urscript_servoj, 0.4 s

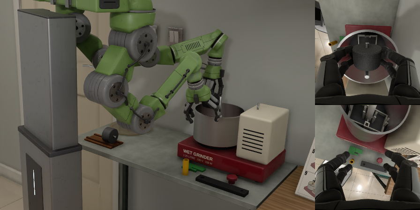R joints -10 -39 73 91 136 126 -164, 472 -132 247, 41 7 -91, 59 -78 20, 83, tips 18 -50 147, 18 49 147, -18 50 147, -18 -50 147. L joints -21 41 42 23 125 139 -15, 625 -2 268, -2 5 -100, 95 31 0, 64, tips 19 39 146, 18 -41 146, -18 -41 146, -18 39 146. Torso joints 753. Base. Camera -639 -1288 784, 58 76 -30, 80 -60 3
servoj([-0.1723, -0.6748, 1.2728, 1.5952, 2.3674, 2.1943, -2.8579]) # right
rq_move(87) # right
set_thumb([0.018, -0.050, 0.147]) # right
set_index([0.018, 0.049, 0.147]) # right
set_middle([-0.018, 0.050, 0.147]) # right
set_ring([-0.018, -0.050, 0.147]) # right
servoj([-0.3661, 0.7186, 0.7399, 0.4012, 2.1764, 2.4230, -0.2576]) # left
rq_move(126) # left
set_thumb([0.019, 0.039, 0.146]) # left
set_index([0.018, -0.041, 0.146]) # left
set_middle([-0.018, -0.041, 0.146]) # left
set_ring([-0.018, 0.039, 0.146]) # left
set_torso([0.753])
set_base([0.000, 0.000, 0.0000])

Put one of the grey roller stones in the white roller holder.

servoj([-0.1707, -0.6748, 1.2724, 1.5952, 2.3693, 2.1943, -2.8587]) # right
rq_move(86) # right
set_index([0.018, 0.049, 0.146]) # right
servoj([-0.3630, 0.6822, 0.6108, 0.4993, 2.2775, 2.2818, -0.1603]) # left
rq_move(155) # left
set_thumb([0.018, 0.001, 0.134]) # left
set_index([0.018, 0.013, 0.124]) # left
set_middle([-0.018, 0.013, 0.124]) # left
set_ring([-0.018, -0.014, 0.124]) # left
set_base([0.000, 0.000, -0.0001])
